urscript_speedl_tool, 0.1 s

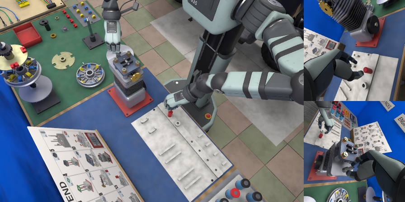R -104 629 563, 1 100 1, 2 1 -100, 9, tips 12 24 104, 13 55 105, 5 37 62, -8 34 55. L 114 789 411, 0 100 0, 99 0 13, 16, tips 13 -20 104, 13 -59 106, 5 -37 63, -8 -34 55. Base. Camera 880, 3 88 48, 100 -4 0

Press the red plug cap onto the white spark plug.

speedl(in_tool([0.004, 0.001, -0.001, -0.04, -0.03, -1.99]), a=5) # right
rq_move(226) # right
set_thumb([0.000, 0.000, 0.000]) # right
set_index([0.000, 0.000, 0.000]) # right
set_middle([0.000, 0.000, 0.000]) # right
set_ring([0.000, 0.000, 0.000]) # right
speedl(in_tool([0.000, 0.000, 0.000, 0.00, 0.00, 0.00]), a=5) # left
rq_move(206) # left
set_thumb([0.000, 0.000, 0.000]) # left
set_index([0.000, 0.000, 0.000]) # left
set_middle([0.000, 0.000, 0.000]) # left
set_ring([0.000, 0.000, 0.000]) # left
set_base([0.000, 0.000, 0.00])
